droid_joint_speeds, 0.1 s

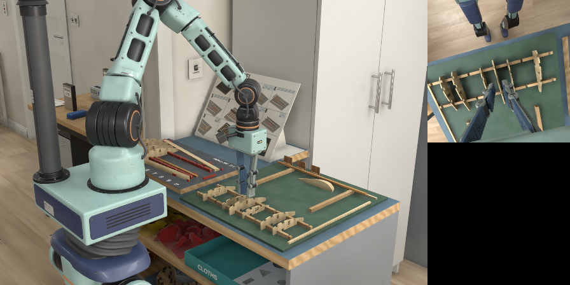R joints -37 38 -55 126 49 41 -53, 407 -61 70, 0 0 -100, -1 100 0, 21. Torso joints 430. Base. Camera -592 -1081 701, 62 72 -33, 76 -65 -1

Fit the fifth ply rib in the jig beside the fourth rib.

[0.15, 0.13, 0.24, 0.01, 0.21, -0.16, -0.13, 0.85, 0.000, 0.000, 0.000, 0.00]
